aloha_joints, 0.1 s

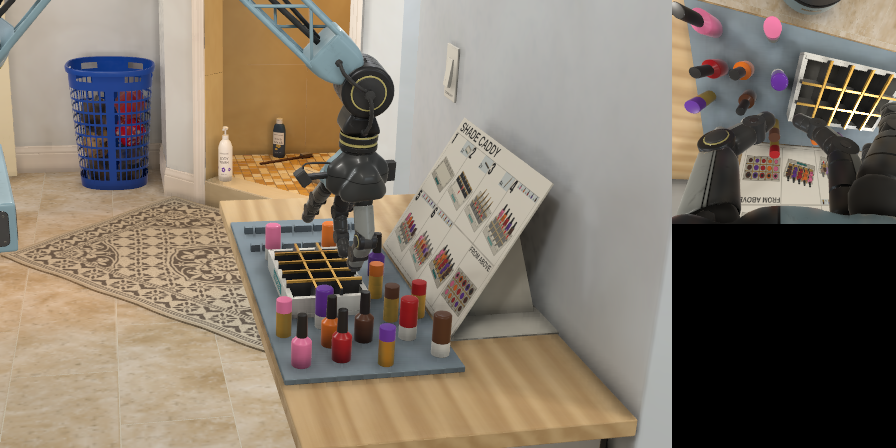R joints 43 38 27 101 -16 48 -99, 677 -242 137, 0 8 -100, 0 100 8, 23, tips 0 -24 175, 30 123 158, 0 22 178, -30 123 158. Torso joints 546. Camera 105 -1649 738, 34 88 -34, 94 -35 4
[0.758, 0.655, 0.479, 1.764, -0.285, 0.831, -1.732, 0.15, 0.000, -0.024, 0.175, 0.030, 0.123, 0.158, 0.000, 0.022, 0.178, -0.030, 0.123, 0.158, 0.546]

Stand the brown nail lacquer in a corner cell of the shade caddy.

[0.802, 0.683, 0.480, 1.712, -0.304, 0.860, -1.819, 0.15, 0.000, -0.024, 0.175, 0.030, 0.125, 0.158, 0.000, 0.021, 0.178, -0.030, 0.124, 0.157, 0.546]
